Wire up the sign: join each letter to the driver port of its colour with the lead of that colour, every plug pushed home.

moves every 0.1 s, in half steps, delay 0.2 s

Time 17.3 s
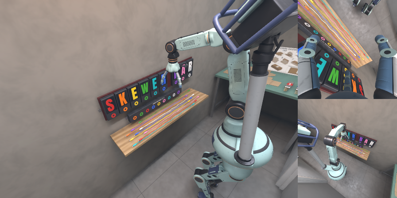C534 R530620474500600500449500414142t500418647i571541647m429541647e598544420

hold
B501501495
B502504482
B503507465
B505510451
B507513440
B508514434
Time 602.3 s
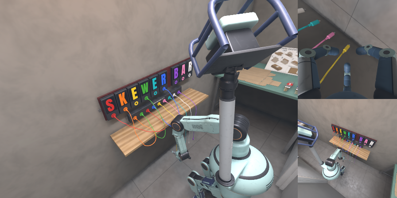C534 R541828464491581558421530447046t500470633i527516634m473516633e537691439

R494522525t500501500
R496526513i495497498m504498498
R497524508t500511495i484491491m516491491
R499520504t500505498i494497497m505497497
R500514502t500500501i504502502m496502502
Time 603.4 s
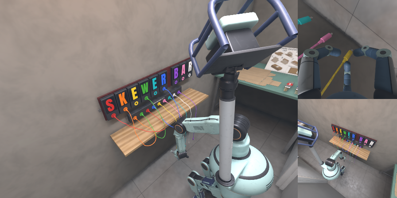C534 R539837472491581558421530447035t500474632i522512632m478513632e543699441

Rt500505500i496498500
Rt500503500i496498500m504498500
Rt500503500i496498500
Rt500503500i496498500m504498500
Rt500503500i496498500m504498500
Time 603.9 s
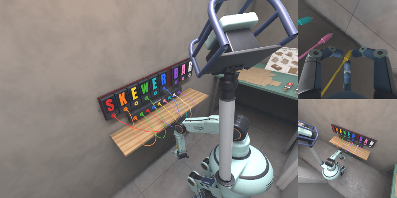C534 R539837472491581558421530447023t500481633i517510632m483510632e543699441

Rt500504500i496498500m504498500
Rt500504500i496497500m504498500
R500498500t500504500i496497500m504498500
R500496500t500499500i496497500m499500500
R500492500t500501499i499500499m500499499
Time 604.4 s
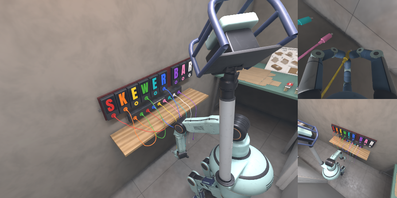C534 R539837472491581558421530447011t500486633i511506633m488508632e543699441

R500488500t500508494i491495492m510493492
R500486498t500515489i484491484m519489484
R500490500t500518486i479488479m523486478
hold
Ri480488481
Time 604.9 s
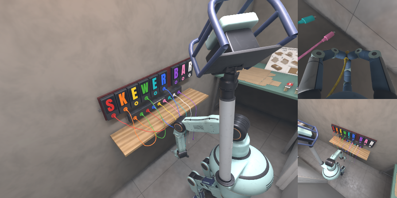C534 R539834472491581558421529447007t500488631i508505631m489507631e542696441

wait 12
Ri481489482m522486477
hold
hold
hold
hold
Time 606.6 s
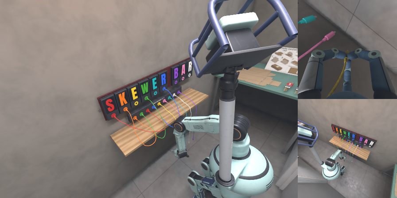C534 R539834472491581558421530447006t500488632i508504631m489507632e542696442

hold
hold
hold
hold
hold
hold
hold
hold
Rt500518485i481489483m522485476
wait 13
R497486493500504502500t499519484i480488482m523484474
R494468487499510506500t499520483i479488481m524484473
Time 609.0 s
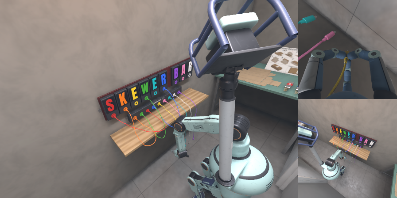C534 R539834472491581558421530447006t500488632i508505631m489507632e542696442

R489442480500520510500i479488480m524484472
R484420473502526514500t499520482
R483408469501530516500
R483404467503532519500
R484402465505532521500
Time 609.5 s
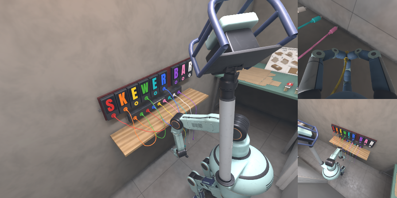C534 R537822468493580559412523458006t500488632i508505631m489506632e535685440

R482402464507530521500
R482402464509528522500
R484404465508528524500
R484402465508526526500t500521483i476486474m526485474
R483406467510524526500
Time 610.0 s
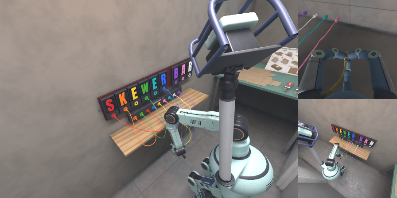C534 R532795459495576564401506485006t500488632i508505631m489506632e524662432

R483408467510524528500
R483410467509524530500m526484472
R483410467509522530500
R485412469509520530500
R485414469509518532500
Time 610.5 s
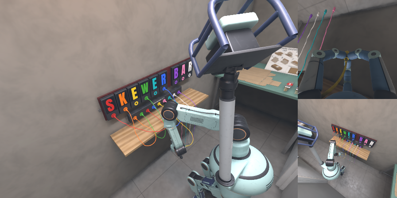C534 R528769449491569572402480507006t500488633i508505631m489507632e519641418

R485418471507518532500
R484420473507516532500
R484416475507514532500
R479412480505514531500
R474408486503512533500
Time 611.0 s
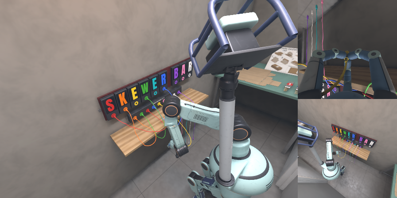C534 R523745441484561578415451521006t500488633i508505631m489507632e520622405

R471404489500510535500
R471404493501510533500
R469404493500510535500
R473412491499510532500
R485446495499506520500
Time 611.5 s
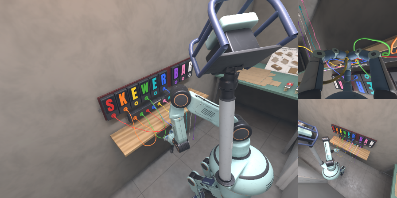C534 R516720437476553581437428529006t500488633i508505631m489507632e531600398

hold
R498500502
R498502500502500500500
hold
hold
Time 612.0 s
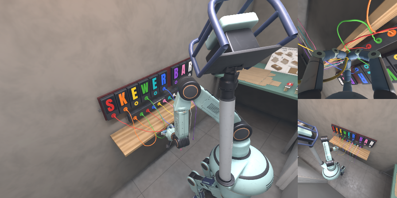C534 R512707436471550582451419532006t500488633i508505631m489507632e539590397

hold
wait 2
R488462498497504516500
R477426494497510530500
R475416492496510534500
R475416492494510536500
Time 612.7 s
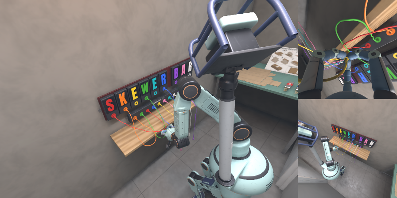C534 R511704436470548582455417533006t500488633i508505631m489507632e541588397

R475418494494510537500
R475420494494510536500
R475422494494510536500
R475424494492510535500
R474428498492508535500
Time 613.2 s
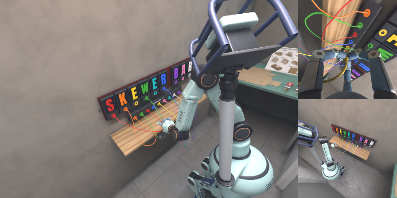C534 R504681434463542583488409540006t500488633i508505631m489507632e558574396

R471438505494508536500
R464460520496508534500
R453478537500506536500
R449496548500504536500
R446506556500502536500
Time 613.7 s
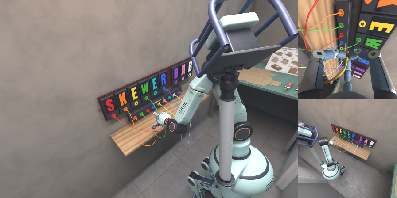C534 R497664434458535584519413546006t500488633i508505631m489507632e568569397

R448508556500498536500
R448508556498496538500
R448508554498496536500
R450510555496494536500
R450510555496492536500
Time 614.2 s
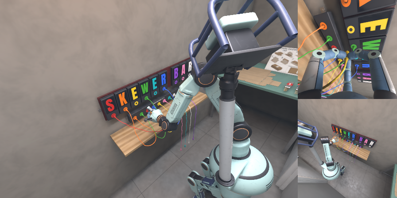C534 R481663450449518584551428546006t500488633i508505631m489507632e557576402

R453508553497492532500
R455506551496494524500
R462504544498496514500
R472502532499498508500
R483500519500498502500
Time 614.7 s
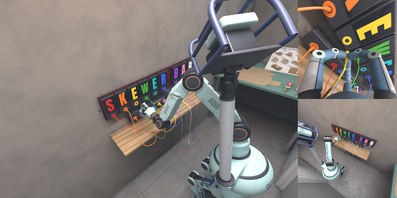C534 R467665465442505581568447552006t500488633i508505631m489507632e547585411

R492500511
hold
hold
hold
hold
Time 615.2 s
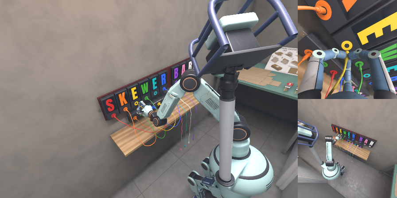C534 R463665470440503580569450553006t500488633i508505631m489507632e545588413

hold
R495500505498500498500t500524478i473484468m529482466
R488498510494498497500t500525477i472483466m530482464
R483496515494498497500
R483496519495498495500
R483498519
R485500518i472483465
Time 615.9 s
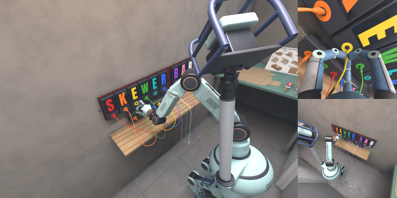C534 R461664472440506580567450555006t500489633i508505631m489507633e546587414

R485500518
R484500522
R484500522
R487500518
R486500520
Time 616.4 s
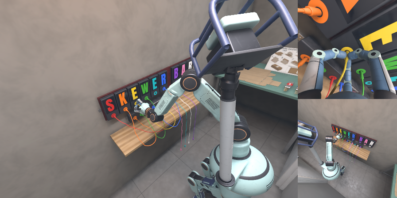C534 R457664476439509579566450556006t500489632i508505631m489507633e546588415

hold
hold
R494500509
R502500500
R502500498
R502500500500500500500
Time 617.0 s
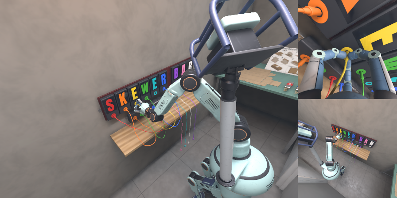C534 R457664476439509579566450556006t500489632i508505631m489507633e546588415

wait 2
Rt500514490i483490485m519489484
Rt500500499i499500500m501500500
Rt500498500i501501500m498501500
Rt500496500i504502500m496502500
Rt500490500i510506500m491505500
Rt500478501i521512502m481510502
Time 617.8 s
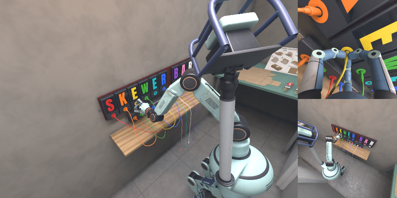C534 R458664475439509579566450556008t500487633i508505632m489508634e546588415

Rt500481503i519511504m484508503
Rt500489502i512507503m490505502
Rt500498501
hold
R503500494
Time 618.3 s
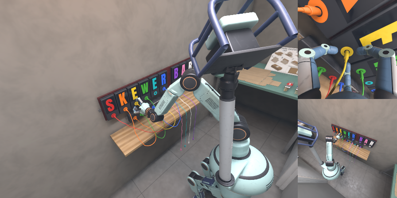C534 R458664475439509579566450556051t500465635i528517635m471517636e546588415

R511500486
R523500473
R535500461
R548500457495498495500
R558502467489496490500
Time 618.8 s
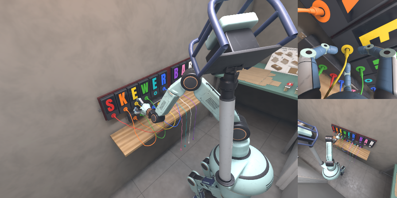C534 R459664473439509579566450556052t500466636i529517635m470517636e547587414

R570504481485494483500
R580508497479492478500
R588508507476492476500
R596508508474494473500
R598510508474494473500
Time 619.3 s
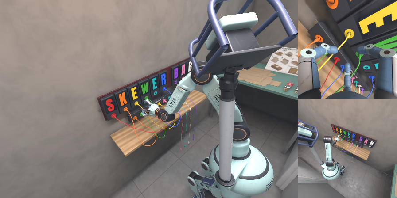C534 R477666465437524574557450565052t500466636i529517635m470517636e561576411

R600512509474496475500
R600510509474498475500
R602510509472498475500
R604512509472500475500
R602512511474502475500
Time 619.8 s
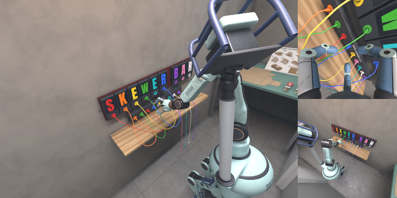C534 R504669467443555561542455579052t500466636i529517635m470517636e586564405

R599512513473504477500
R599512513473504477500
R597522514476504476500
R586538516480502474500
R576558521486498473500
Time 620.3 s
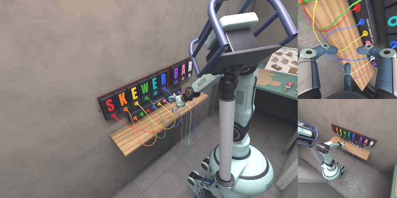C534 R533672468459579544534469588052t500466636i529517635m470517636e600561395

R563578523494492473500
R553592521498488473500
R549596520500486474500
R538576516499490480500
R519534507499496492500
